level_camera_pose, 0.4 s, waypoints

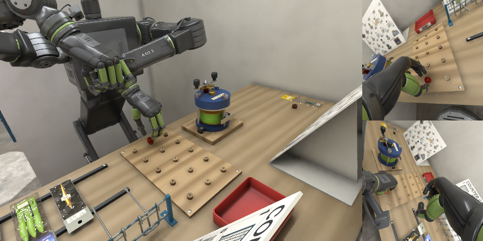R -174 175 454, 0 100 1, 99 0 -15, 13, tips 18 27 106, 18 67 108, 6 43 74, -10 40 66, -22 39 60. L -126 359 563, 0 100 0, -88 0 47, 27, tips 14 -26 124, 24 -68 125, 6 -68 125, -10 -40 66, -21 -39 59. Base. Camera 408, -3 49 87, 100 7 0
R457544363500600501599500485013t500500500i500500500m500500500r500500500l500500500 L468590391500600500412500547027t500500500i500500500m500500500r500500500l500500500 B500500500

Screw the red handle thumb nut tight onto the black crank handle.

R457544363500600501599500485014t500499500i500501500l500500499 L469594391500600500412500547027m500501500
